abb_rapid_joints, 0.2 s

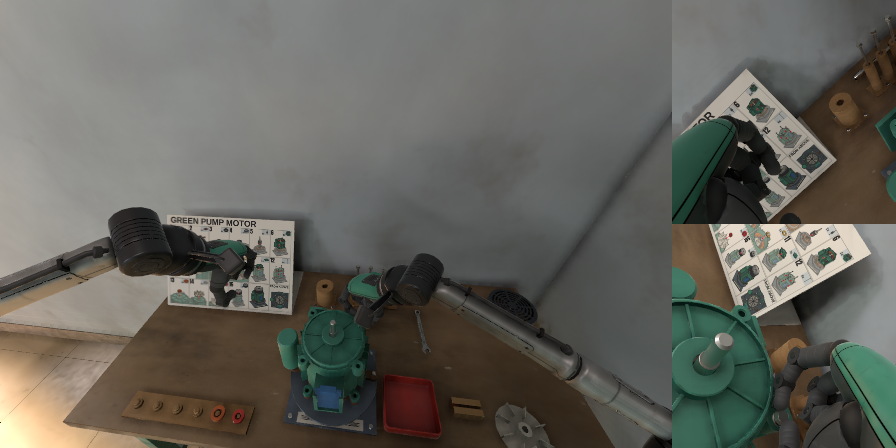R joints 44 35 -60 110 43 -66 18, 439 -7 212, 0 -1 -100, 71 71 0, 0, tips 12 37 106, 25 56 109, 7 45 71, -10 41 63, -21 40 57. L joints 24 75 -25 137 53 -71 46, 401 231 318, 1 -1 -100, -99 15 -1, 21, tips 17 -22 106, 17 -72 107, 7 -43 74, -10 -40 66, -21 -39 60. Torso joints 375. Base. Camera 98 10 692, 82 9 -57, 11 -99 0
T_ROB_R: MoveAbsJ [44.2,34.6,-60.2,110.1,43.1,-65.6,18.2], vmax, fine, tool0;
T_ROB_R: g_MoveTo 0.0;
T_ROB_R: Set_thumb [11.6,37.4,106.2];
T_ROB_R: Set_index [25.2,56.1,108.5];
T_ROB_R: Set_middle [6.8,44.6,70.5];
T_ROB_R: Set_ring [-9.7,41.3,62.6];
T_ROB_R: Set_little [-21.1,40.3,56.6];
T_ROB_L: MoveAbsJ [23.5,75.0,-25.2,136.5,53.0,-71.1,45.7], vmax, fine, tool0;
T_ROB_L: g_MoveTo 20.7;
T_ROB_L: Set_thumb [16.5,-21.6,106.1];
T_ROB_L: Set_index [16.7,-71.6,107.3];
T_ROB_L: Set_middle [6.7,-43.1,73.7];
T_ROB_L: Set_ring [-9.9,-40.3,66.2];
T_ROB_L: Set_little [-21.4,-39.4,59.6];
Set_torso [375.4];
Set_base [0.0,0.0,0.0];

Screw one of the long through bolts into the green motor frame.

T_ROB_R: MoveAbsJ [44.0,34.6,-60.4,110.3,42.9,-65.7,18.3], vmax, fine, tool0;
T_ROB_R: Set_thumb [19.0,45.8,101.9];
T_ROB_R: Set_index [21.4,46.2,102.5];
T_ROB_R: Set_middle [6.8,44.6,70.6];
T_ROB_R: Set_ring [-9.7,41.2,61.9];
T_ROB_R: Set_little [-20.9,40.3,56.7];
T_ROB_L: MoveAbsJ [23.4,75.3,-25.1,136.6,53.1,-71.0,45.8], vmax, fine, tool0;
T_ROB_L: g_MoveTo 21.3;
T_ROB_L: Set_middle [6.7,-43.9,73.2];
T_ROB_L: Set_ring [-9.9,-40.0,65.5];
T_ROB_L: Set_little [-20.9,-39.5,59.0];
Set_base [-0.1,0.1,0.0];
